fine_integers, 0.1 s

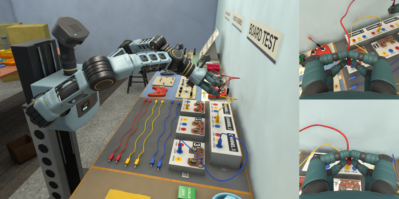R 705 11 211, 86 0 -51, 5 -100 8, 0, tips 19 -4 109, 19 8 109, -19 12 130, -19 -12 130. L 572 247 202, 77 -21 -60, -35 -93 -14, 0, tips 19 4 109, 19 -8 109, -19 -12 130, -19 11 130. Base. Camera 612 -814 539, -21 88 -43, 97 22 -1
70519,1105,21059,26940,1231,15248,0,1857,-417,10929,1857,821,10911,-1857,1169,12989,-1857,-1199,13028,57194,24697,20227,27096,-5979,13890,0,1857,423,10925,1857,-804,10918,-1857,-1174,13034,-1857,1125,13011,0,0,0

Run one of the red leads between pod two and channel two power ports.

71693,3206,18768,26398,-269,16622,1,1857,-312,10760,1857,517,10735,-1857,171,12621,-1857,-275,12702,58082,22522,17053,26074,-3597,15540,6,1857,318,10785,1857,-549,10770,-1857,257,12384,-1857,-298,12357,5,14,1
